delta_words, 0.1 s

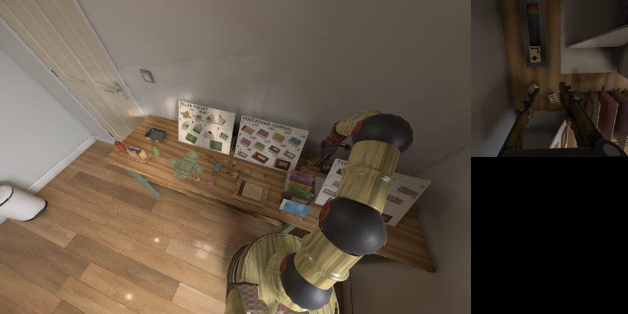R 519 812 553, 1 100 0, -30 0 -95, 45. Base. Camera 928, 0 81 58, 100 0 0

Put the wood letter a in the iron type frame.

R left 62 up 26 near 16 tipleft 1 B500500500
